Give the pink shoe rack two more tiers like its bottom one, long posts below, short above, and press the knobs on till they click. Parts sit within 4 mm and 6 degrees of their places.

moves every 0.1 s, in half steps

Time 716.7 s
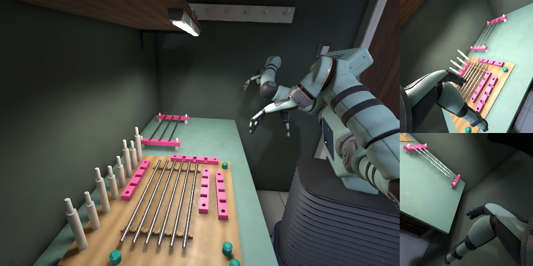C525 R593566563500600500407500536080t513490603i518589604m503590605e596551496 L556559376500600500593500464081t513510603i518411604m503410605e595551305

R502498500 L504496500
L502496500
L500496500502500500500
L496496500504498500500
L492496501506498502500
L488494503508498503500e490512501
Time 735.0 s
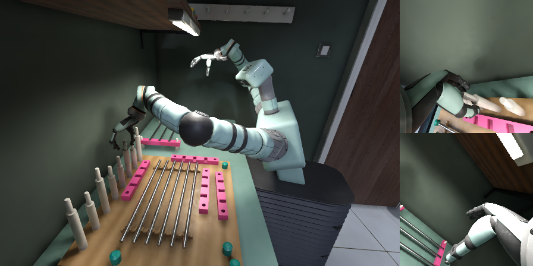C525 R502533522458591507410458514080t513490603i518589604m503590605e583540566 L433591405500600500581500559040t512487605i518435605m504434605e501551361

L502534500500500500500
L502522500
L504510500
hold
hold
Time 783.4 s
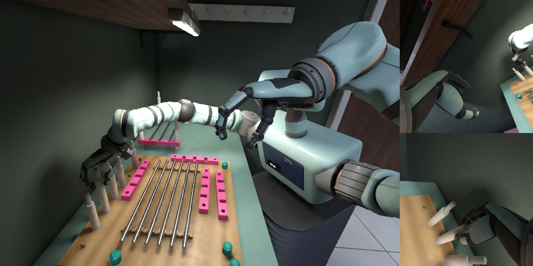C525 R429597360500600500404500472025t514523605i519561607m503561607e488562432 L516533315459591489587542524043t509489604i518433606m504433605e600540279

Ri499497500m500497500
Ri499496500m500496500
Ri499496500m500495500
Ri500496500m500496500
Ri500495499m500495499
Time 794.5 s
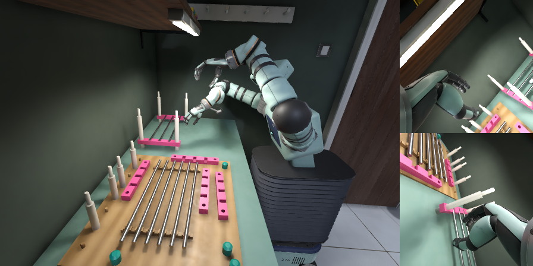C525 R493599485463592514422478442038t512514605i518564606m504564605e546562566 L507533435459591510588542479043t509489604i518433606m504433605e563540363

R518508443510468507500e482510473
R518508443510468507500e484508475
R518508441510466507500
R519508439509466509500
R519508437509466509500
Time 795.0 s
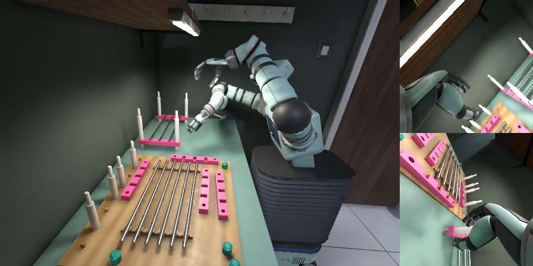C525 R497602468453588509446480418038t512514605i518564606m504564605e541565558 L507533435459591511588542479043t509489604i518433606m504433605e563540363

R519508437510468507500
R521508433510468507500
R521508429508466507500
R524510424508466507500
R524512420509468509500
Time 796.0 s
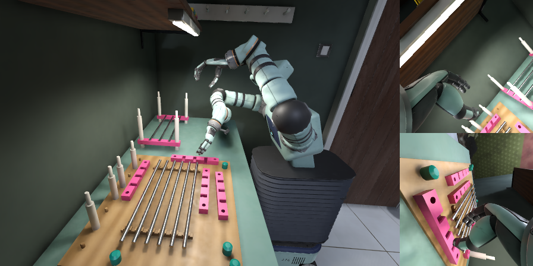C525 R505611435443582497491490401038t512514605i518564606m504564605e535570533 L507533435459591511588542479043t509489604i518433606m504433605e562541363

hold
hold
hold
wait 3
R502496504
hold
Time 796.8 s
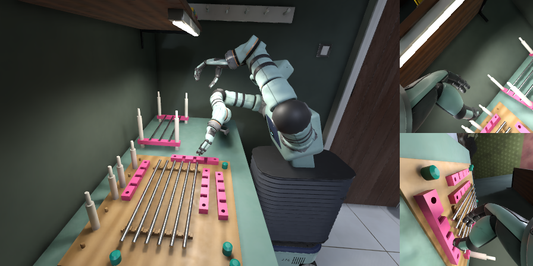C525 R505611435443582497491490401038t512514605i518564606m504564605e535571533 L507533435459591511588542479043t509489604i518433606m504433605e563541363

hold
hold
R502512502
R502528504500498502500
R502538504
R502542504
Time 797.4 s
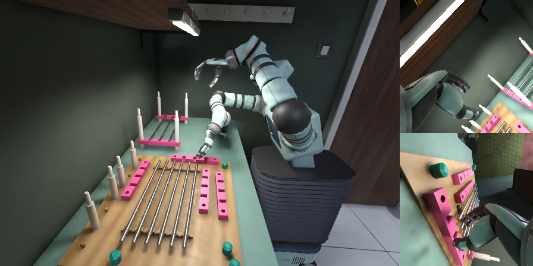C525 R505617436442582496492490401038t512514605i518564606m504564605e534575534 L507533435459591511588542479043t509489604i518433606m504433605e563541363

R502536502
R504524502
R504510502
hold
R502498500
hold
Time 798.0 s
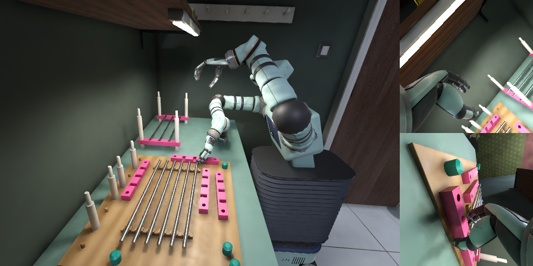C525 R505623436442581496492490401038t512514605i518564606m504564605e534580533 L507533435459591511588542479043t509489604i518433606m504433605e563541363

hold
hold
Rt501504500i500497500m500497500
Rt501511500i501495501m499495501
Rt501511500
Rt501509500i501495501m500495501
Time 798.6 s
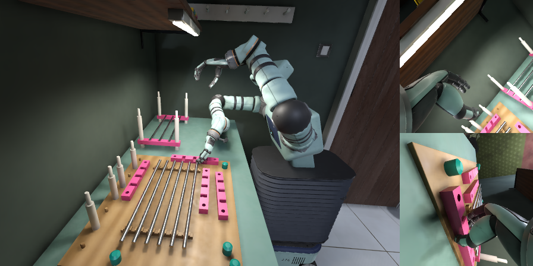C525 R505623436442582496492490401028t513521605i518561606m503561606e534580533 L507533435459591511588542479043t509489604i518433606m504433605e563541363

Rt501510499i500495500m500495501
Rt502515497i500495500
Rt502516497i500495500m500495501
Rt501516496m501494500
Rt501516497i500493500
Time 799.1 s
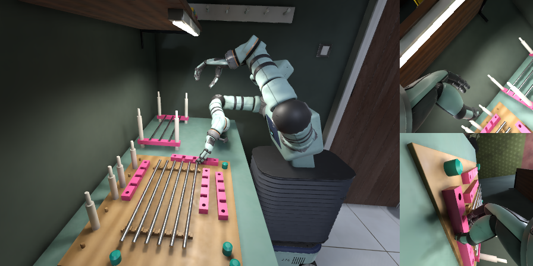C525 R505623436442581496492490401025t514524605i519562608m503562609e534580533 L507533435459591511588542479043t509489604i518433606m504433605e563541363

hold
hold
hold
R502492502
R502482502
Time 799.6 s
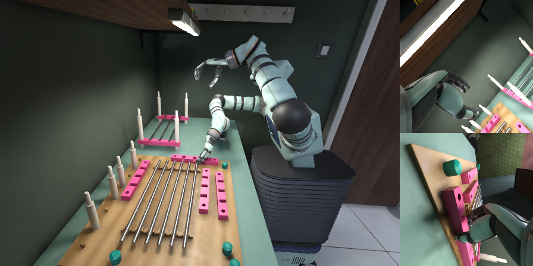C525 R505622436442582496492490401025t514524606i519562608m503562609e534580534 L507533435459591511588542479043t509489604i518433606m504433605e563541363

R502466502
R502454502
R502454502
R502458500
R502474500
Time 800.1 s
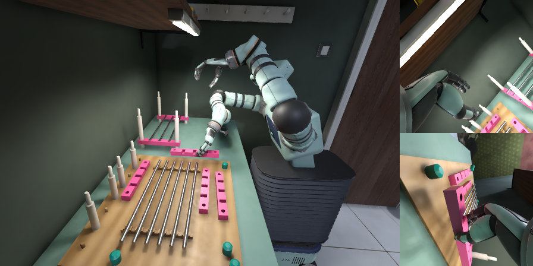C525 R505612436442582496492490401025t514524606i519562608m503562609e534573534 L507533435459591511588542479043t509489604i518433606m504433605e563541363

hold
hold
hold
hold
R508490523
R517484541
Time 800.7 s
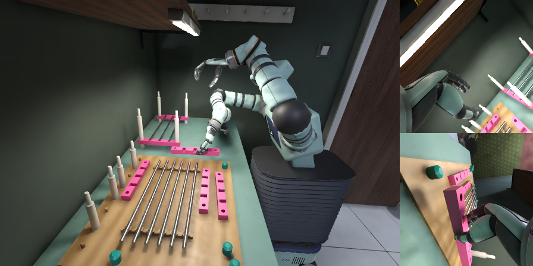C525 R506611437442582496492490401025t514524606i519562608m503562609e535572536 L507533434459591511588542479043t509489604i518433606m504433605e563541363

R541480545
R565478545500500502500e511478543
R576472552e514474549
R574468562e520470558
R551464576500498500500e531470574
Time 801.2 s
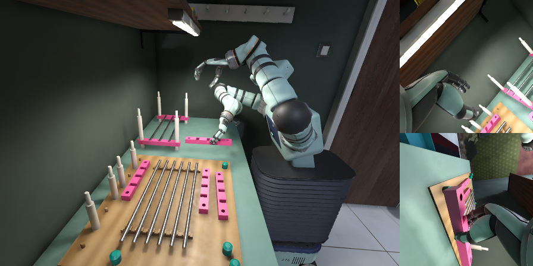C525 R523604454441581495493489401025t514524606i519562608m503562609e538565549 L507533435459591511588542479043t509489604i518433606m504433605e563541363

R522460588
R499458594
R481460593
R469460590502500500500
R463460590
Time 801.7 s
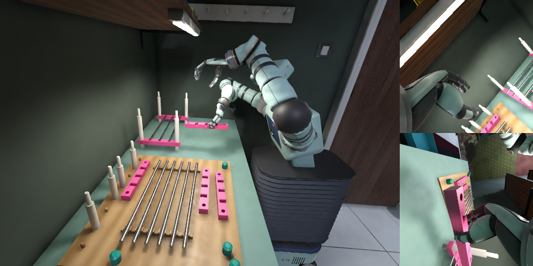C525 R518594479441580495494490401025t514524606i519562608m503562609e553559574 L507533435459591511588542479043t509489604i518433606m504433605e563540363

R459460587500498502500
R456462585
R454462585
R454462585502500502500
R452464583
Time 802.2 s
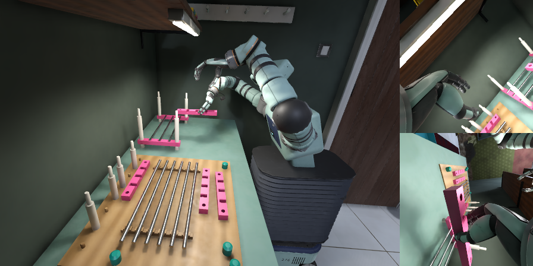C525 R507585500440580494495489401025t514524606i519562608m503562609e568559589 L507533435459591511588542479043t509489604i518433606m504433605e563540363

R450464583502498502500
R450466583
R450466583
R450466581502500502500
R450466581
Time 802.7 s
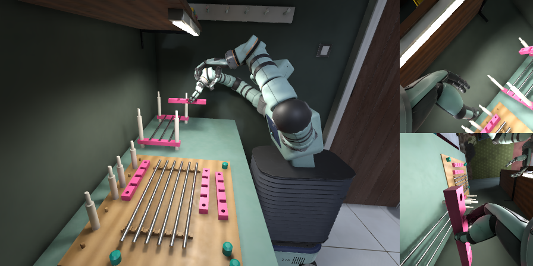C525 R490575526440579494497490401025t514524606i519562608m503562609e572562592 L507533435459591511588542479043t509489604i518433606m504433605e563540363

R450468581500500502500e487500491
R448468580
R448468580502500502500
R448470580
R448472580502500502500
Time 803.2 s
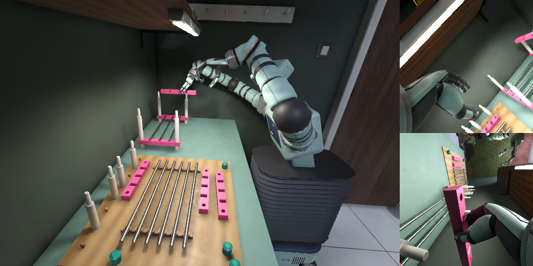C525 R475567549439579493498489401025t514524606i519562608m503562609e566562589 L507533435459591510588542479043t509489604i518433606m504433605e563540363

R450474579
R457482571e444504450
R466494556e442508446
R479508537e461514461
R493514518e479514480
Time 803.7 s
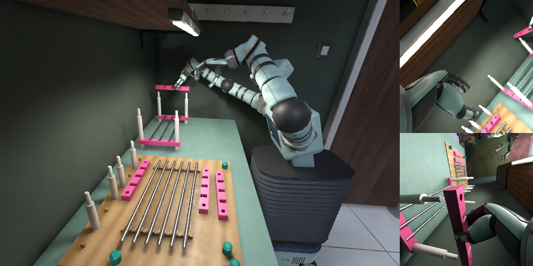C525 R465567565439579492499489401025t514524606i519562608m503562609e554563578 L506533435459591510588542479043t509489604i518433606m504433605e563540363

R500512506e489512491
hold
hold
hold
hold
hold
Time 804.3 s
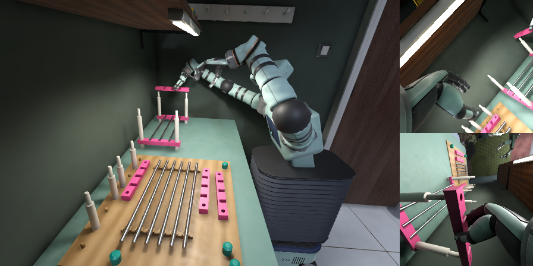C525 R464568565438579493498490401025t514524606i519562608m503562609e554564578 L507533435459591510588542479043t509489604i518433606m504433605e563540363

hold
hold
hold
R506496494
hold
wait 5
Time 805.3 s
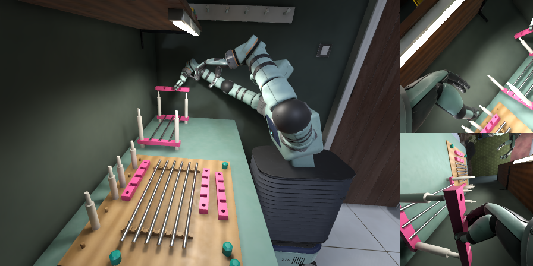C525 R465568565438579493498490401025t514524606i519562608m503562609e554564578 L507533435459591510588542479043t509489604i518433606m504433605e563541363

R502504496500498502500
R502508496
R502508496
R502504496e492510493
R502506498e492512493
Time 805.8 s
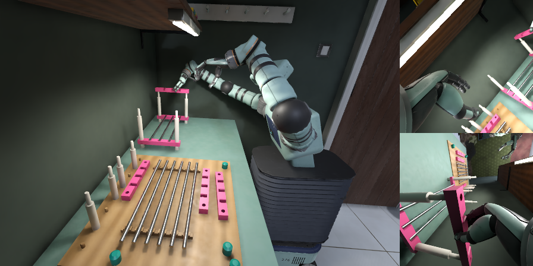C525 R464570564438578493499490401025t514524606i519562608m503562609e554567579 L507533435459591510588542479043t509489604i518433606m504433605e563540363

R504510498e494514498
R504508498
R502506498
hold
hold
hold
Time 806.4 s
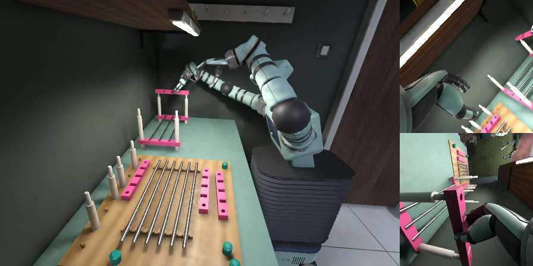C525 R464572564438578493499490401025t514524606i519562608m503562609e554569579 L507533435459591510588542479043t509489604i518433606m504433605e563541363

hold
hold
R504506498
R504518498
R504528500
R504532500
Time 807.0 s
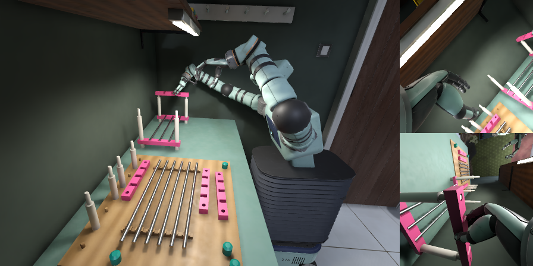C525 R464577564438578493499490401025t514524606i519562608m503562609e555572581 L507533435459591510588542479043t509489604i518433606m504433605e563541363

R504524498
R504512498
R504504498
hold
hold
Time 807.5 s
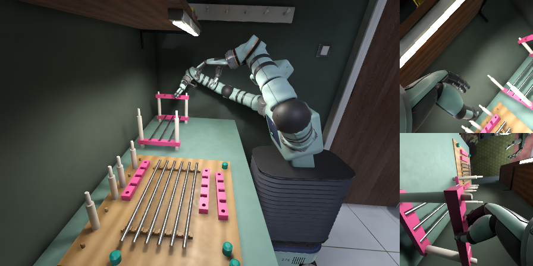C525 R464581564438578493499490401025t514524606i519562608m503562609e556574583 L507533435459591510588542479043t509489604i518433606m504433605e563541363

hold
Rt499489499i497505499m500505498
Rt499488500m500505499
R502498498t500486500i496505499m500505499
Rt499487499i499505499m500505498
Rt499494498i501504499m500501498
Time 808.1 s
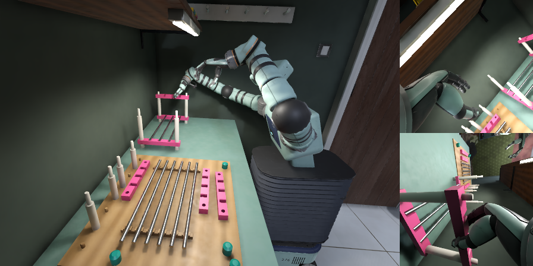C525 R464581564438578493499490401044t513511606i515567607m503567608e556574583 L507533435459591510588542479043t509489604i518433606m504433605e563541363

Rt499500498i502502499m500499498
Rt499503499i502499499m500496498
Ri501496499m500497499
Rt500502500i500496499
hold
Ri500498500
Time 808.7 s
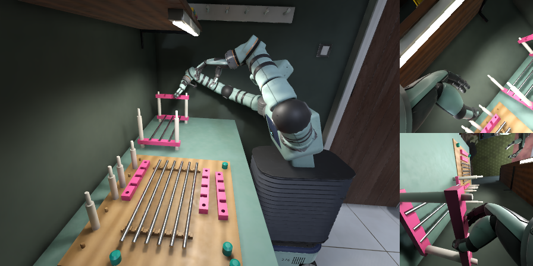C525 R464581564438578493499490401040t512512604i517565605m503565605e556574583 L507533435459591510588542479043t509489604i518433606m504433605e563541363

hold
R504494498t501502500
R504482498t501504500i500498500m500499500
R504466498500502500500t501510499i500494499m500496499
R507456492500508500500t500502500i500499500m500499500
R511452485500516500500t500499500i500502500
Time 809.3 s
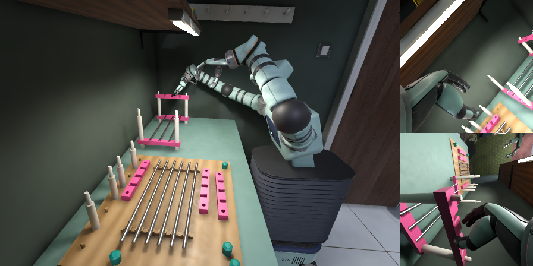C525 R465575564438578494496490401031t513518604i518561605m503562605e556571582 L507533435459591510588542479043t509489604i518433606m504433605e563541363

R520458475500524500500m500502501
R528472468500532500500
R531484464498534500500m500501500
R529490464498534500500e532486522
R525492466498534500500e529482516
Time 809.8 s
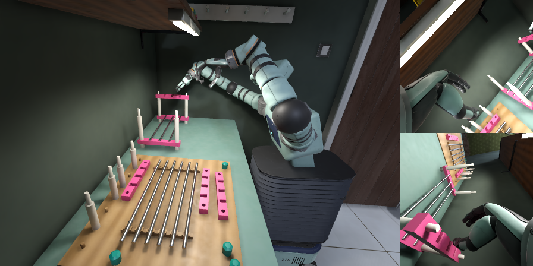C525 R471569556439578513467490406037t513515604i518564605m503564605e566568590 L507533435459591510588542479043t509489604i518433606m504433605e563541363

R524492468498534500500
R524492468498534500500
R524490468498534500500
R524490468498534498500
R522488468498534498500
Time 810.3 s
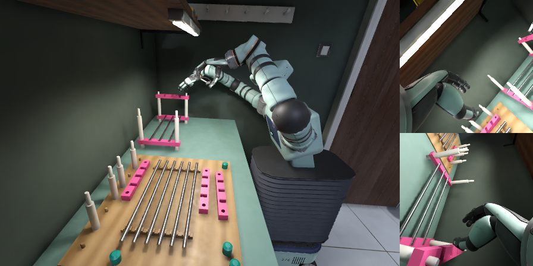C525 R477567548447579531438489422037t513515604i518564605m503564605e569563591 L507533435459591510588542479043t509489604i518433606m504433605e562541363

R523488466498534500500
R525488466498534500500
R526484468498532500500
R524484468500528500500
R524484470500522500500
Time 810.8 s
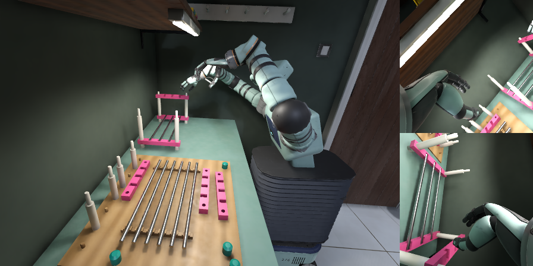C525 R484564539459579545417488445037t513515604i518564605m503564605e565557586 L507533435459591510588542479043t509489604i518433606m504433605e562541363

R520486475500516500500
R513490487498510500500
R506496494
hold
hold
hold
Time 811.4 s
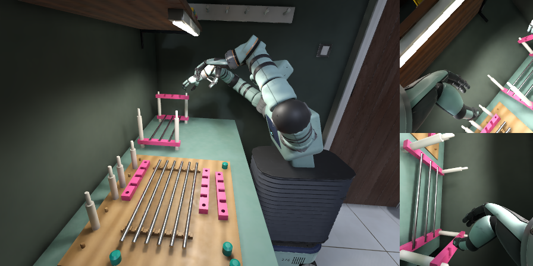C525 R487563536462579548413488452037t513515604i518564605m503564605e564555583 L507533435459591510588542479043t509489604i518433606m504433605e562541363

hold
R502498502
hold
hold
R502496500
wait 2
B500503503
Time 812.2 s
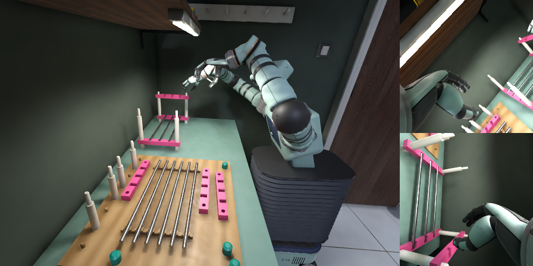C525 R487563536462580547413488452037t513515604i518564605m503564605e564555584 L507533435459591510588542479043t509489604i518433606m504433605e562541363

B499512514
B497524528
B495536541
B494546553
R505494490502500500500 B493554562
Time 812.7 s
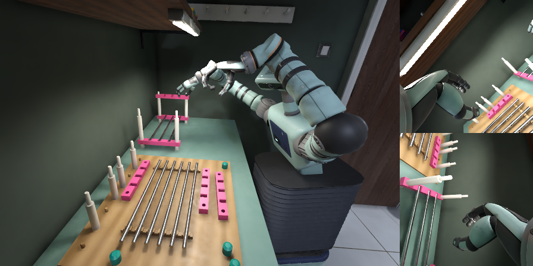C525 R480563494456580541422488439037t513515604i518564605m503564605e551554557 L515533396458591504590542492043t509489604i518433606m504433605e578541338

B492558568
B491560571
B491560571
B491557567
B492551560
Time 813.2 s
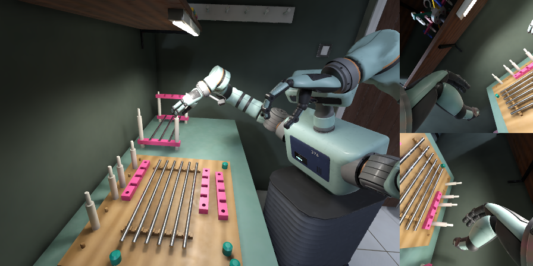C525 R485563417446579529440488421037t513515604i518564605m503564605e537555497 L544533332458591493589542516043t509489604i518433606m504433605e620541293

B494543549
B496532537
B498520524
B499508510
hold
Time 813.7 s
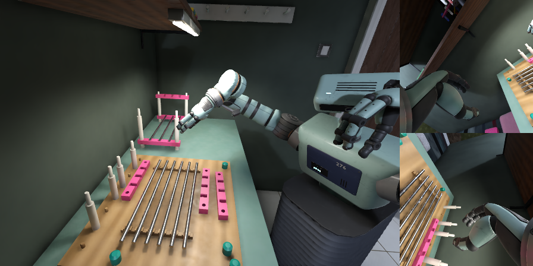C525 R492563389444579523448488415037t513515604i518564605m503564605e535555469 L559533311459591489587542525043t509489604i518433606m504433605e642540277

hold
hold
hold
R517514491500508500500
R529534490500516500500
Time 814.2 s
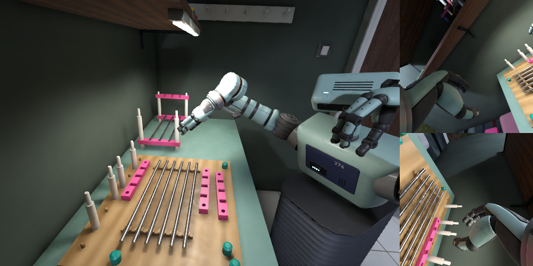C525 R494566389445579525445488418037t513515604i518564605m503564605e535555468 L559533311459591489587542525043t509489604i518433606m504433605e643541277

R535546489500524500500
R537550485500530498500
R540550481500534498500
R540550481498536498500
R539546483498538498500
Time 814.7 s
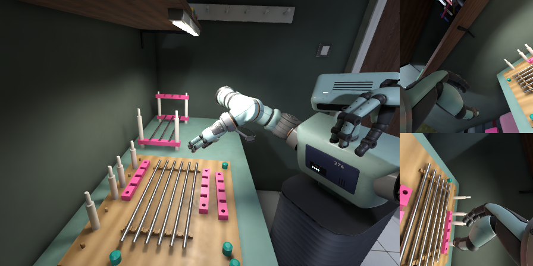C525 R504581385456580540422489438037t513515604i518564605m503564605e533552458 L559533311459591489587542525043t509489604i518433606m504433605e643541277

R537544483498538498500
R537542483500538500500
R537542485500538500500
R537542485498538498500
R537542485498538498500
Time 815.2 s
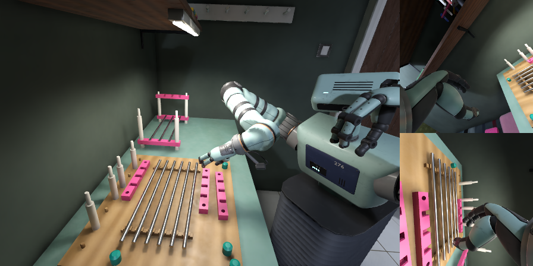C525 R514594381474580553405489470037t513515604i518564605m503564605e536544439 L559533311459591489587542525043t509489604i518433606m504433605e643541277

R539546483498536498500
R539550483498536500500
R535548485498532500500
R531544488498526498500
R521538493498518498500
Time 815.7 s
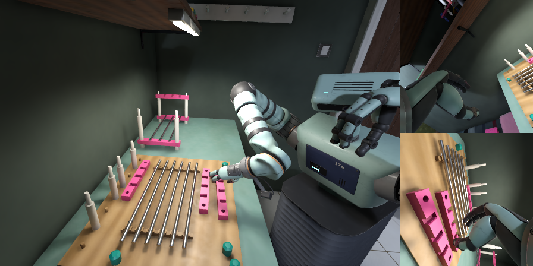C525 R524606377490581558401489498037t513515604i518564605m503564605e543540420 L559533311459591489587542525043t509489604i518433606m504433605e643541277

R512530499498510500500
R506516500498506500500
R502502502e492514497
L502496504
hold
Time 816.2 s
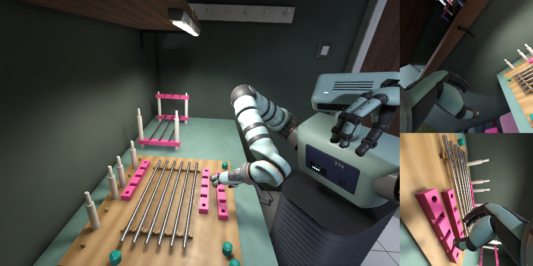C525 R525611376494581558401490504037t513515604i518564605m503564605e543542416 L559533311459591489587542525043t509489604i518433606m504433605e643541277

hold
hold
R500514504
R499530508
R499540508
R500544506500498500500
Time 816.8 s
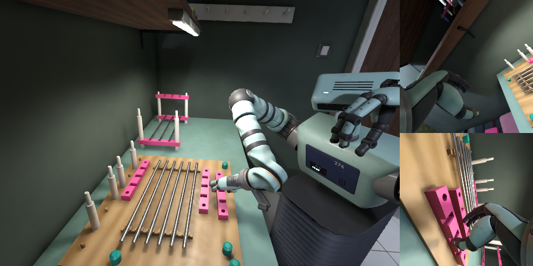C525 R525617377494581558401490504037t513515604i518564605m503564605e541545415 L559533311459591489587542525043t509489604i518433606m504433605e643541277

R502538504
R502524502
R502510502e490520499
hold
hold
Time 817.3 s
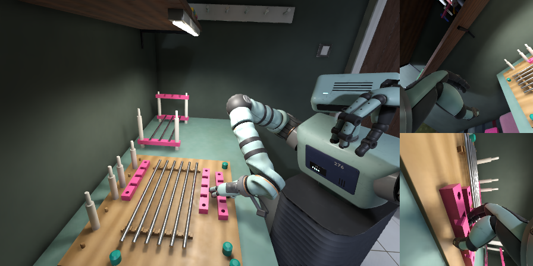C525 R525623377493581558401490503037t513515604i518564605m503564605e539550414 L559533311459591489587542525043t509489604i518433606m504433605e642541277

hold
hold
Rt501510501i501495501m500495502
hold
Rt501510500i501495501m500495501
Rt501508499i500495500m500494500
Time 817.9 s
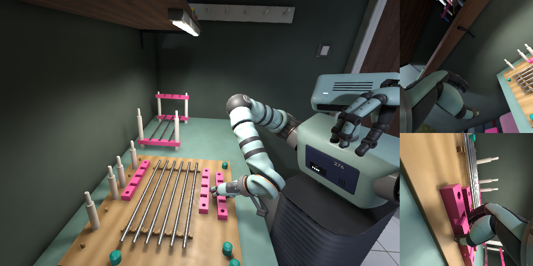C525 R525623377493581558401490503027t513521605i519561607m503561607e539550414 L559533311459591489587542525043t509489604i518433606m504433605e642541277

Rt501513498i500495500m499493500
Rt502516497m499494500
Rt501516497
Rt501516496i500495500
Rt500515497
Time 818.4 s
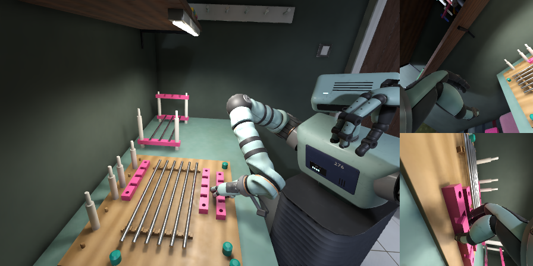C525 R525623377493581558401490503025t514524606i519562608m502562609e539550414 L559533311459591489587542525043t509489604i518433606m504433605e642541277

Rt500514497
hold
hold
R500490502
R500480502
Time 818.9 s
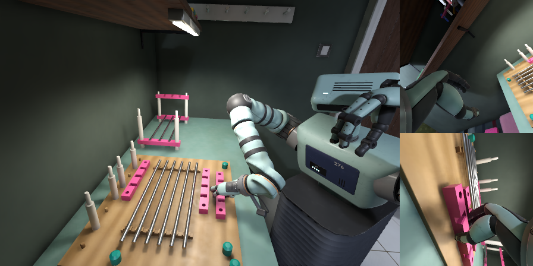C525 R524622377493581558401490503025t513524606i519562608m502562609e540550414 L559533311459591489587542525043t509489604i518433606m504433605e642541277

R502468502
R502456502
R502454502
R502460502
R502476502
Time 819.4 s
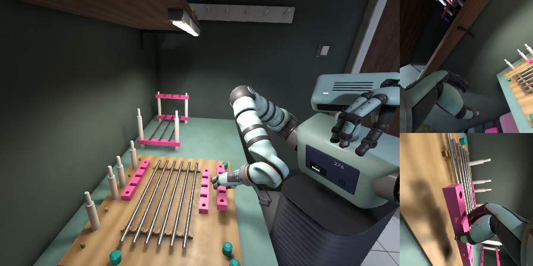C525 R525613377493581558401490503025t513524606i519562608m502562609e542543417 L559533311459591489587542525043t509489604i518433606m504433605e643541277

hold
hold
hold
hold
R495484514500492500500
R488472527500484500500e478504549
